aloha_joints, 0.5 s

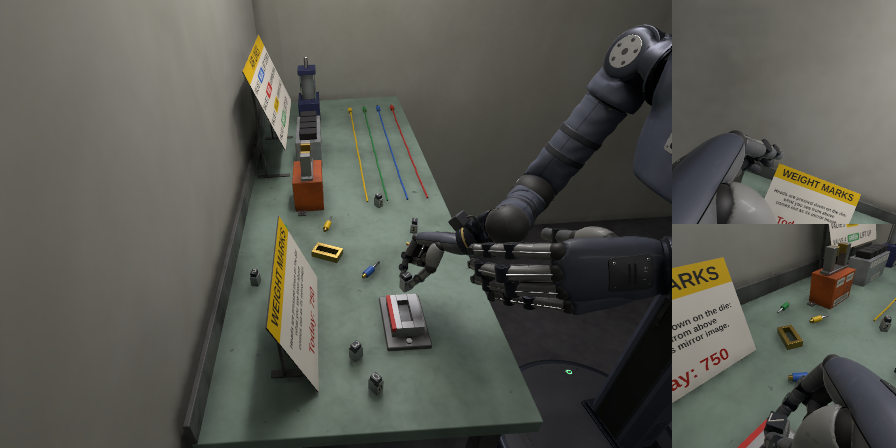R joints 24 6 -43 99 -28 -100 118, 570 -95 105, 55 17 -82, 29 -96 0, 5, tips 16 33 124, 16 61 125, 7 45 63, -10 43 56, -22 42 51. L joints 27 23 3 126 51 -76 62, 541 156 388, 29 -85 -44, -96 -26 -12, 96, tips 15 12 123, 21 -106 124, 4 -106 125, -13 -107 122, -28 -104 102. Torso joints 800. Base. Camera 809 491 714, -13 -79 -60, -98 19 -4
[0.463, 0.401, 0.054, 2.208, 0.885, -1.330, 1.086, 1.00, 0.015, 0.012, 0.123, 0.021, -0.106, 0.124, 0.004, -0.106, 0.125, -0.013, -0.107, 0.122, -0.028, -0.104, 0.102, 0.418, 0.097, -0.748, 1.735, -0.489, -1.741, 2.061, 0.06, 0.016, 0.033, 0.124, 0.016, 0.061, 0.125, 0.007, 0.045, 0.063, -0.010, 0.043, 0.056, -0.022, 0.042, 0.051, 0.800, 0.000, 0.000, 0.000]

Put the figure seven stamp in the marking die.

[0.463, 0.401, 0.054, 2.208, 0.885, -1.330, 1.086, 1.00, 0.015, 0.012, 0.123, 0.021, -0.106, 0.124, 0.004, -0.106, 0.125, -0.013, -0.107, 0.122, -0.028, -0.104, 0.102, 0.539, -0.065, -0.791, 1.422, -0.558, -1.938, 2.378, 0.00, 0.017, 0.042, 0.122, 0.017, 0.052, 0.122, 0.007, 0.044, 0.063, -0.011, 0.042, 0.056, -0.022, 0.042, 0.051, 0.800, 0.000, 0.000, 0.000]
